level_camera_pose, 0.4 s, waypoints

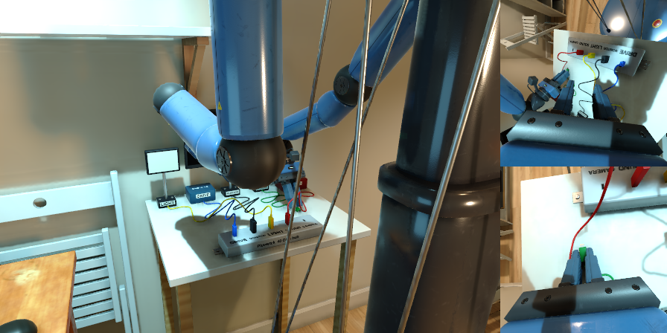R 137 444 939, 23 86 -46, -88 -1 -47, 13. L -42 278 781, 57 79 23, -73 61 -30, 36. Base. Camera 1225, 0 33 95, 100 0 0
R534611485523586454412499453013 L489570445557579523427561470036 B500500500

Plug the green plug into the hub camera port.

R533601487498585447433460438000
